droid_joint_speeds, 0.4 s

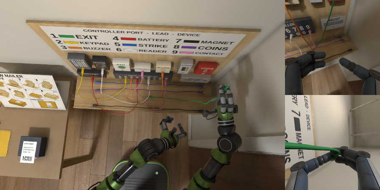R joints 23 4 124 59 -40 -58, 596 -298 549, 58 28 77, -80 1 60, 0, tips 0 -8 128, 12 4 129, -12 11 130. L joints -43 2 107 28 -53 80, 505 -179 188, 77 -31 -55, -42 -91 -7, 30, tips 0 24 130, 12 -23 131, -12 -23 131. Torso joints 691. Base. Camera 394 -37 1268, 22 3 -98, 5 -100 -2

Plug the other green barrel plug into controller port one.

[0.03, 0.13, 0.06, -0.06, -0.12, 0.10, 1.00, 0.000, 0.000, 0.000, 0.000, 0.000, 0.000, 0.000, 0.000, 0.000, -0.18, 0.10, -0.19, -0.07, 0.24, 0.14, 0.77, 0.000, 0.000, 0.000, 0.000, 0.000, 0.000, 0.000, 0.000, 0.000, 0.000, 0.000, 0.000, 0.000]
